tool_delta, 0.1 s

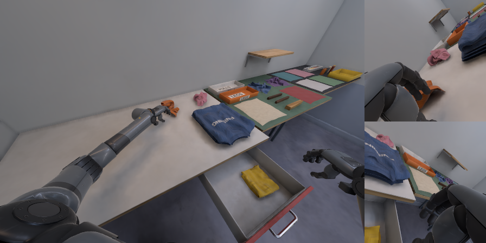R 491 433 250, 5 96 27, 16 -28 95, 35, tips 17 21 123, 26 73 124, 6 73 124, -15 72 121. L -114 534 686, 26 88 39, -48 47 -75, 46, tips 17 -16 123, 26 -78 125, 6 -79 125, -15 -78 121. Base. Head 17 40. Camera 1380, 0 64 77, 100 0 0

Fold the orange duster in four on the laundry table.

R500500500500500500501t500500500i500500500m500500500r500500500 L502485504506499499518t500509500i501491500m500491500r499491500 B500500500 E499500
